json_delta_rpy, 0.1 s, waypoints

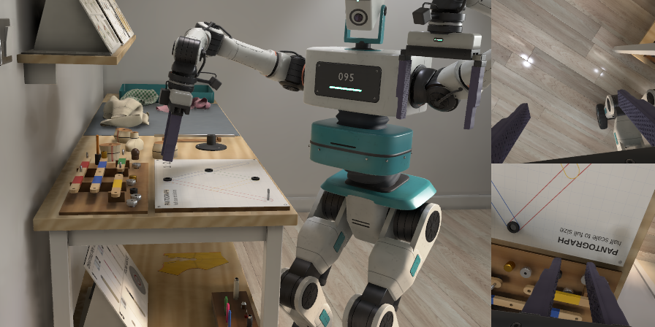R 588 -232 117, 12 -14 -98, 60 80 -4, 35. L 426 370 273, 0 -1 -100, 0 -100 1, 128. Base. Camera 1542 821 452, -74 -62 -24, -65 76 3

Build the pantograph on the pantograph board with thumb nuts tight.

{"right": {"position": {"x": 32.6, "y": -48.8, "z": -46.2}, "rotation": {"roll": -0.9, "pitch": -4.0, "yaw": -11.0}}, "left": {"position": {"x": -0.9, "y": 0.0, "z": -0.3}, "rotation": {"roll": 0.3, "pitch": -0.1, "yaw": 0.0}}}
